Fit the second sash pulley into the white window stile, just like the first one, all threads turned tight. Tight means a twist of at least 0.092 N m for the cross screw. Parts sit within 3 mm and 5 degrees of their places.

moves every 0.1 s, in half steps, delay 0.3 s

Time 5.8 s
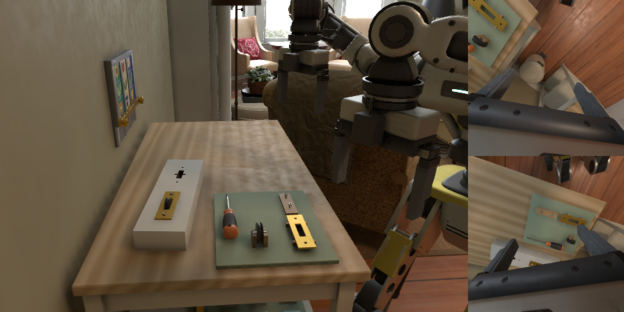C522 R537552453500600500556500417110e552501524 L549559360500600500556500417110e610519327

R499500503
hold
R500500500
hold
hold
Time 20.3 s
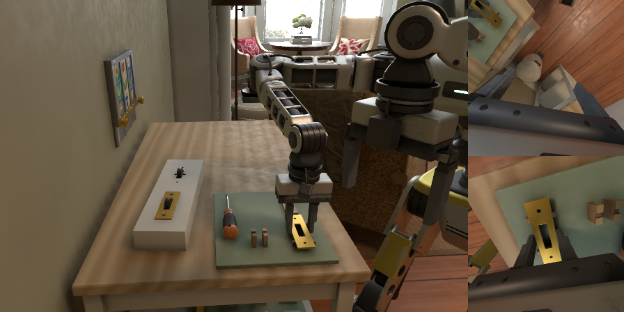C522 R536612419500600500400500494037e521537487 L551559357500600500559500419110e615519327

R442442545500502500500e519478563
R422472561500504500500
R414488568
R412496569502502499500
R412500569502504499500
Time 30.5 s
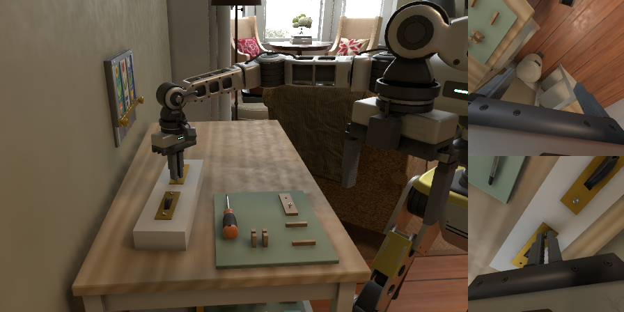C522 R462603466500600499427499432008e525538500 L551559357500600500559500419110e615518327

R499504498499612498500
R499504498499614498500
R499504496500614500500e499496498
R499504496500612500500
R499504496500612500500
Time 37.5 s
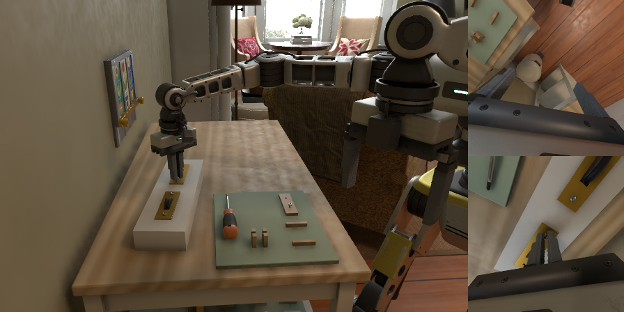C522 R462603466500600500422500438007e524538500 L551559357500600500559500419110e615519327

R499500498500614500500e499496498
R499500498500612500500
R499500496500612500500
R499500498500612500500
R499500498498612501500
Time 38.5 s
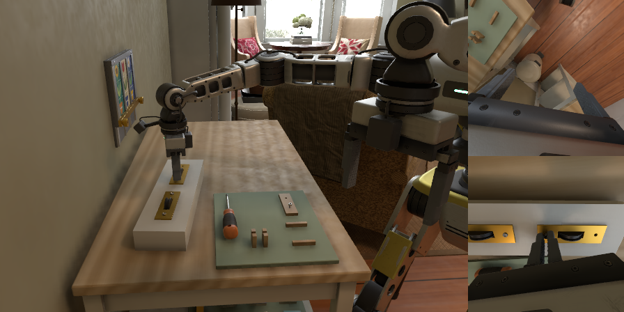C522 R462603466500600500490500600007e524537500 L551559357500600500559500419110e615518327

R497500499500612500500
R497500499500612500500
R497500499500612500500
R497500499501614502500
R498500501501614502500
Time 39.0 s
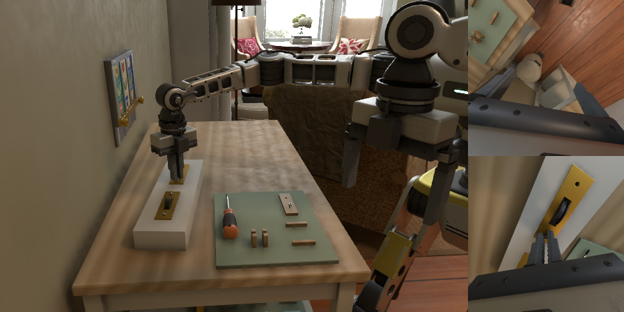C522 R462604466500600500583500556007e524537499 L551559357500600500559500419110e615519327

R500500500498612501500e499494503
R500500500498604501500
R500500500500566500500
hold
hold
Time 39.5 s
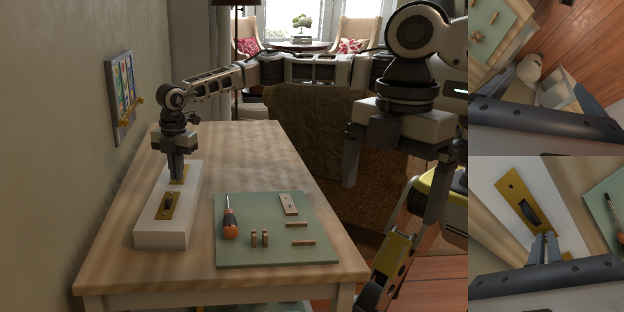C522 R462604466500600500589500455007e524536499 L551559357500600500559500419110e615518327

R500500500500500500500
hold
R500500500500500500510
hold
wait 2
R500500500500492500500
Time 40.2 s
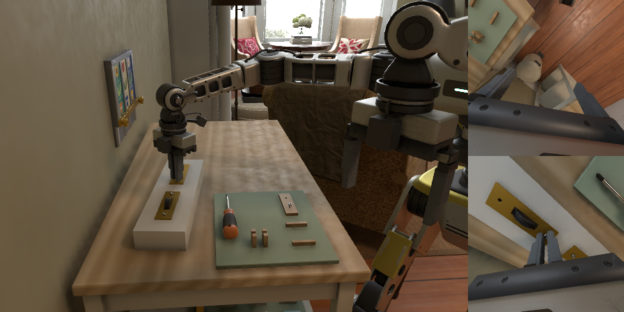C522 R462604466500600500579500438015e524536499 L551559357500600500559500419110e615518326

R500500500500452500500
R500500500500410500500
R498500501500392500500
R498500501500388500500
R500500500500388500500
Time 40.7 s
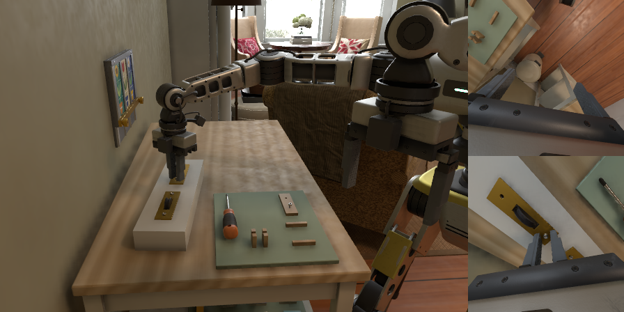C522 R462604466500600500587500452017e524536499 L551559357500600500559500419110e615518326

R500500500501388502500
R500500500501386502500e498496501
R500500500500386500500
R499500498500388500500
R500500500500388500500
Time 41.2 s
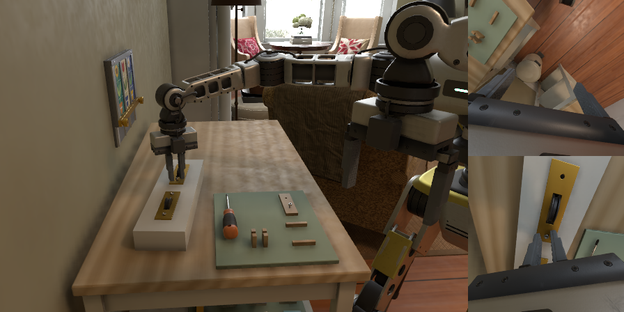C522 R461604466500600500586500552017e524537499 L551559357500600500559500419110e615518326

R500500500500388500500
R500500500500388500500
R502500499500388500500
R502500499500388500500
R500500500500386500500
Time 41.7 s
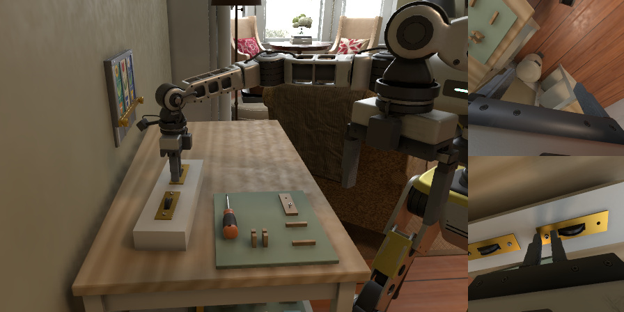C522 R461604466500600500495500600017e524537499 L551559357500600500559500419110e615518326

R500500500500386500500e501494502
R500500500500388500500
R500498500500388500500
R500500500500388500500
R501502502500388500500
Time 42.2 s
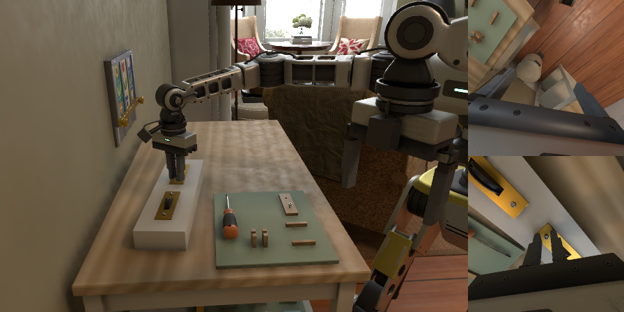C522 R462604466500600500410500543017e524538499 L551559357500600500559500419110e615519327

R500500500500388500500
R500500500500388500500
R500500500500386500500
R500500500500386500500
R500500500500388500500e500496500
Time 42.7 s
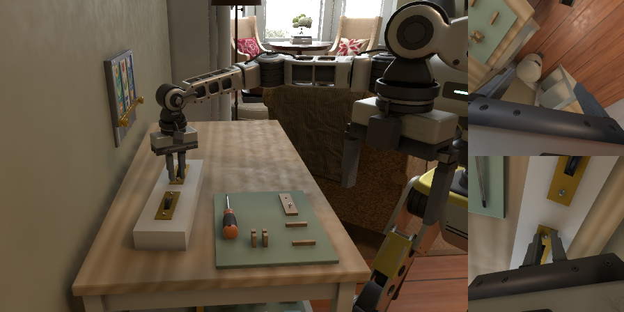C522 R462604466500600500425500433017e524538500 L551559357500600500559500419110e615519327

R500500500500396500500
R500500500500434500500
hold
hold
hold
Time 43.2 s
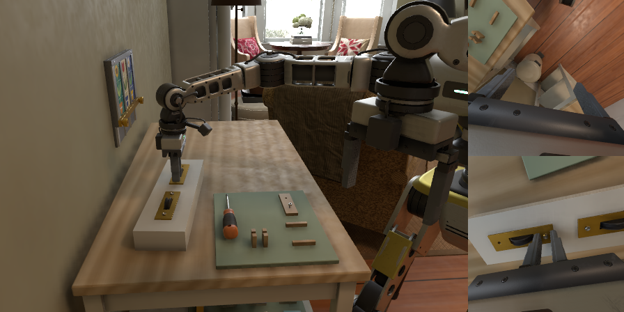C522 R462603466500600500510500401017e524538500 L551559357500600500559500419110e615518327

R500500500500500500483
hold
hold
hold
R500500500500526500500
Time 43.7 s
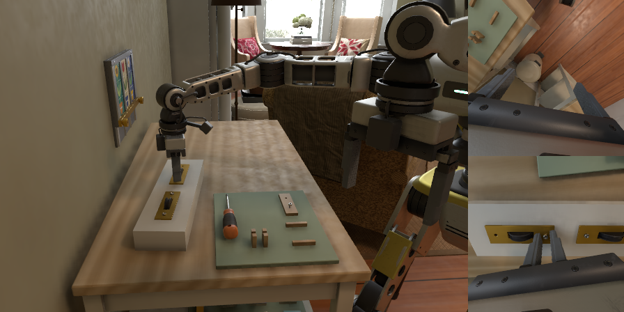C522 R462604466500600500520500402008e524538500 L551559357500600500559500419110e615519327

R500500500500572500500
R499500498500602500500
R499500498500610500500
R499500498498612501500
R499500498498612501500e498494501
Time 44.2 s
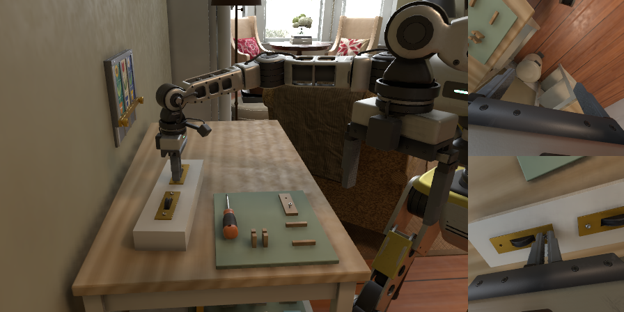C522 R462604466500600500485500401007e524538500 L551559357500600500559500419110e615519327

R499500498500612500500
R499500498500614500500
R499500498500614500500
R499500498498612501500
R499500498498612501500
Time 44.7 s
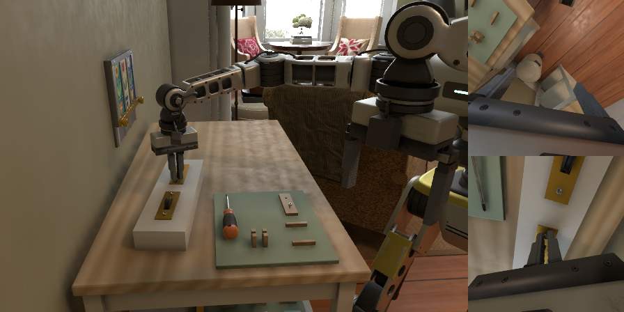C522 R462604466500600500406500466007e524538499 L551559357500600500559500419110e615519327

R499500498500612500500
R499500498500612500500e497494497
R499500498500612500500
R499500498500612500500
R499500498500614500500
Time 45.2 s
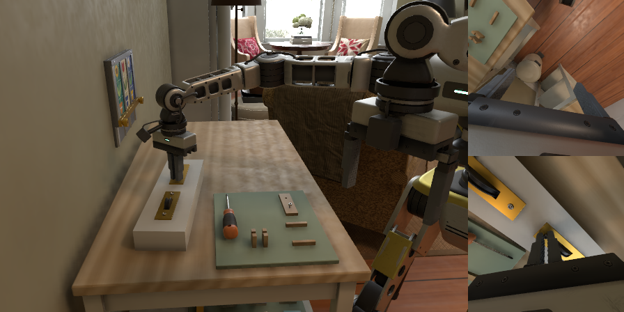C522 R462604466500600500425500566007e524538499 L551559357500600500559500419110e615519327

R499500498498614501500
R499500498498612501500
R499500498500612500500
R499500498500612500500
R499500498500612500500e497492499
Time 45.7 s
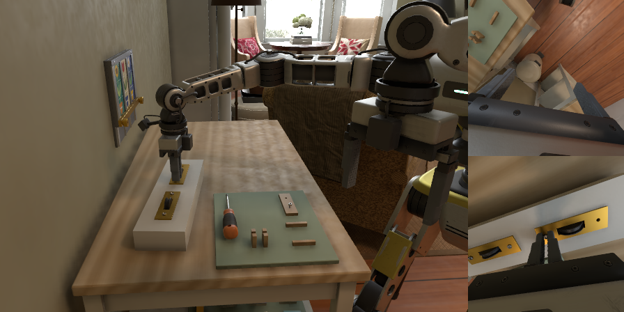C522 R462604466500600499523500597007e524537499 L551559357500600500559500419110e615519327

R499500498500612500500
R499500498500612500500
R499500498498614501500
R499500498498614501500
R499500498500612500500
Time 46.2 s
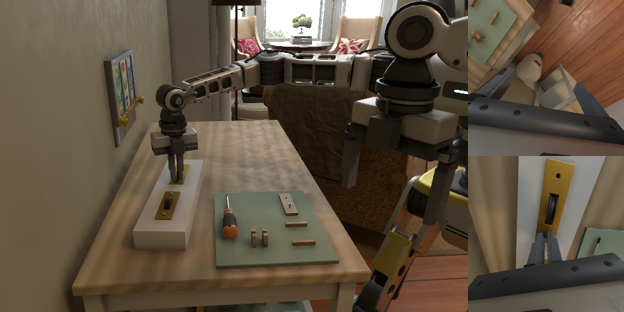C522 R462604466500600500596500527007e524537499 L551559357500600500559500419110e615519327

R499500498500586500500
R499500498498542501500
hold
hold
R499500498500498500510
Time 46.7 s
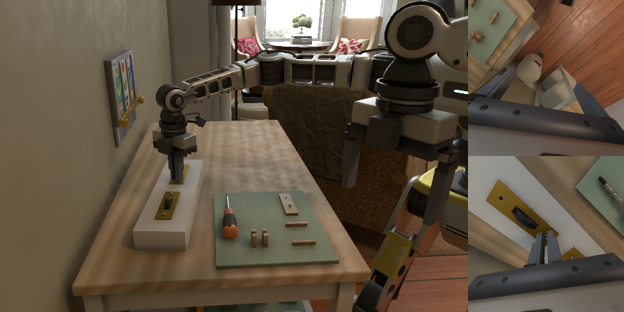C522 R462604466500600500579500439007e524537499 L551559357500600500559500419110e615519327

hold
hold
hold
R499500503500492500500
R499500503500454500500
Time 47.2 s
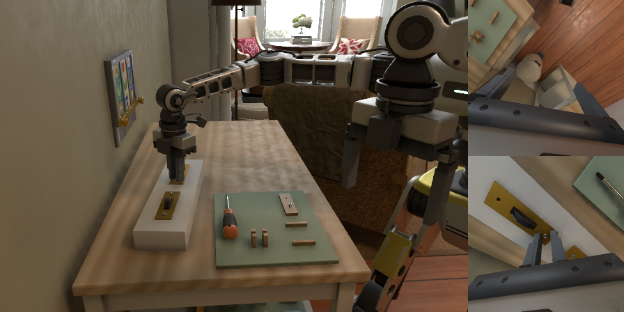C522 R461604465500600500579500438017e524537499 L551559357500600500559500419110e615519327

R500500500500412500500
R500500500500394500500e497496499
R500500500500390500500
R500500500500388500500
R500502500500388500500
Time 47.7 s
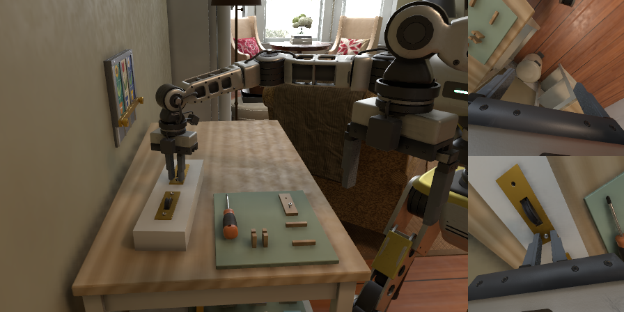C522 R461604466500600500598500479017e524537499 L551559357500600500559500419110e615519327

R500500500501390502500
R500500500501390502500
R500500500500390500500
R500500500500390500500
R500500500500390500500
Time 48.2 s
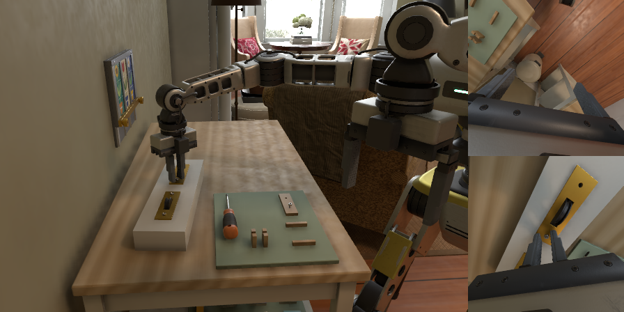C522 R461604466500600500567501575017e524537499 L551559357500600500559500419110e615518327

R500500500500390500500e500496500
R500500500500388500500
R500498500500388500500
R502500499500390500500
R500502500500390500500
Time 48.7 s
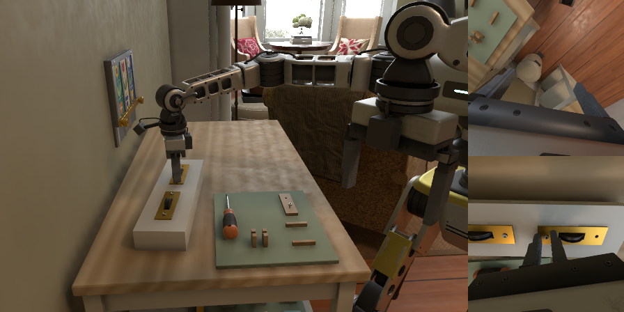C522 R461604466500600500468500595017e524538499 L551559357500600500559500419110e615519327

R500500500500390500500
R500500500500390500500
R501500502500388500500
R501500502500388500500e501494502
R500500500500390500500
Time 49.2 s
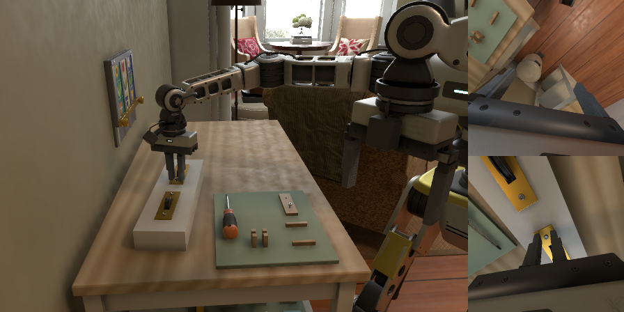C522 R462604465500600500402500519017e524538499 L551559357500600500559500419110e615519327

R499500498498398501483
R500500500500436500500
R501500502500478500500
hold
R500500500500508500500
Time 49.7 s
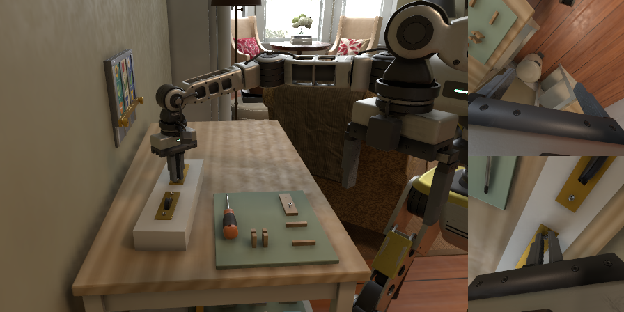C522 R462604466500600499430500429008e524538500 L551559357500600500559500419110e615518327

R500500500500548500500
R500500500500590500500
R500500500500606500500
R500500500500610500500
R500500500500610500500
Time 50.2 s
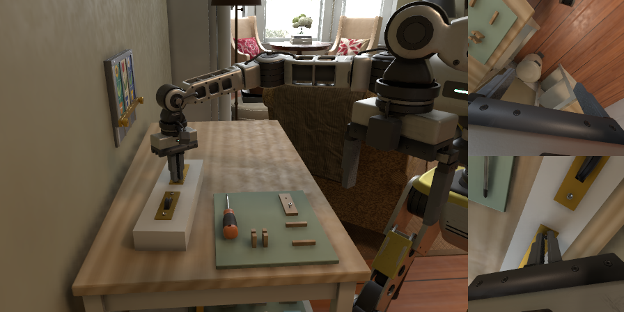C522 R462604466500600499417500445007e524538500 L551559357500600500559500419110e615518327

R500500500500610500500
R500500500500610500500e497492499
R500500500499610498500
R500500500499612498500
R500500500500612500500
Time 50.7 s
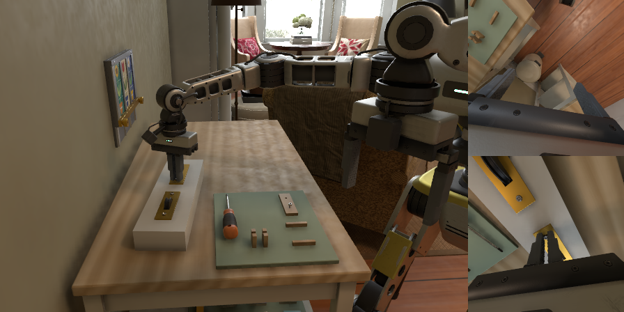C522 R461604466500600500410500544007e524538500 L551559357500600500559500419110e615518327

R500500500500610500500
R500500500500610500500
R502500499500610500500
R501500497500610500500
R501500497499610498500e496494495
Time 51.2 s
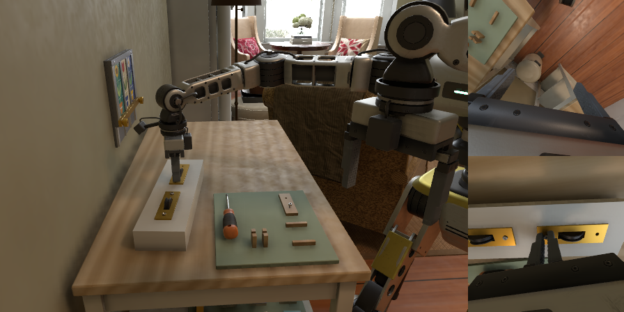C522 R461604466500600500494500600007e524538499 L551559357500600500559500419110e615519327

R501500497499612498500
R499500498500612500500
R499500498500610500500
R499500498498610501500
R499500498498610501500
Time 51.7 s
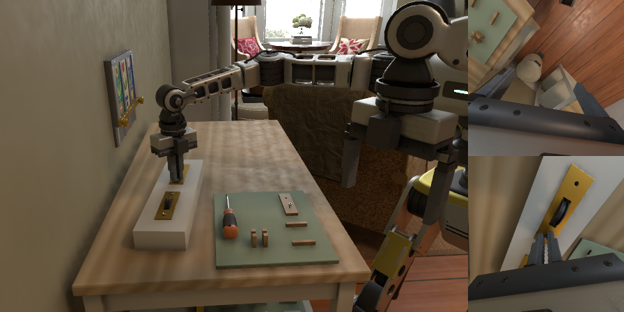C522 R461604466500600500584500554007e524537499 L551559357500600500559500419110e615518327

R499500498500610500500
R499500498500604500500
R499500498498564501500
R499500498498522501500
hold
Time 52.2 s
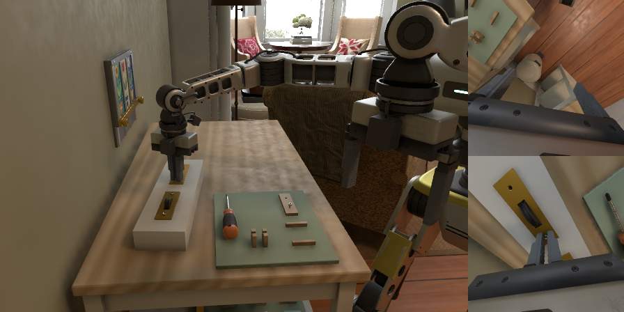C522 R462604466500600500589500454007e524537499 L551559357500600500559500419110e615519327

hold
R499500498500500500510
hold
hold
hold
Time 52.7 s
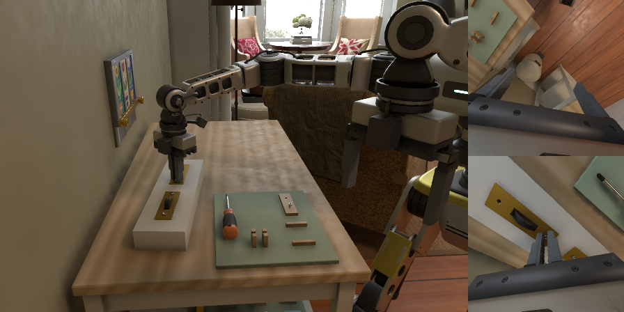C522 R462604466500600500578500438007e524537500 L551559357500600500559500419110e615519327

R498500501500490500500
R498500501500452500500e498492501
R500500500500412500500
R500500500500394500500
R500502500500390500500
